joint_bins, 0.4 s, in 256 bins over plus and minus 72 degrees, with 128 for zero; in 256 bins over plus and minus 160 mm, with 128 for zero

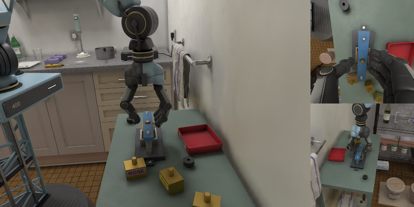R joints 10 26 5 112 -3 42 -18, 654 -61 102, -1 1 -100, 97 25 -1, 42, tips 0 -34 176, 30 31 178, 0 32 178, -30 32 178. Torso joints 478. Camera 819 -663 403, -21 90 -38, 98 20 -5

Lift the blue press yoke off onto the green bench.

128 130 128 128 128 127 128 72 128 128 128 128 128 128 128 128 128 128 128 128 128
